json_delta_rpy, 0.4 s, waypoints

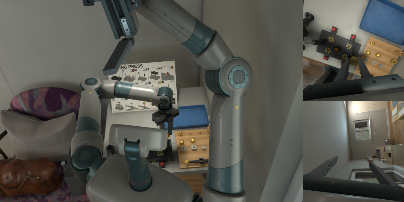R -2 -6 1904, -93 -35 9, 1 -25 -97, 128. L 557 194 1002, 0 0 -100, 88 -47 0, 33. Base. Camera -316 -307 2119, 63 41 -66, 49 -87 -7

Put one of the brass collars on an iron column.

{"right": {"position": {"x": 0.1, "y": -0.2, "z": 0.0}}, "left": {"position": {"x": -0.2, "y": 0.5, "z": -39.3}, "grip": 0.18}, "base": {"forward": -0.1, "left": 0.1, "turn_left": 0.0}}
